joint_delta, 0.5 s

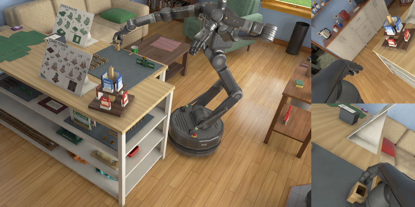R joints 74 23 -97 23 70 -39 63, 709 -392 67, 14 15 -98, 72 -69 0, 47, tips 15 16 125, 24 78 126, 7 78 126, -10 41 66, -21 39 60. L joints 49 120 -21 132 95 -78 59, 277 429 415, 0 0 -100, -86 -51 0, 96, tips 15 12 123, 21 -106 124, 4 -106 125, -13 -107 122, -28 -104 102. Torso joints 354. Base. Camera 841 1928 1183, -17 -78 -60, -98 17 7

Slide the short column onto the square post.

R500500500500499500501482t500509500i500488500m500490500l500500500 B500500500
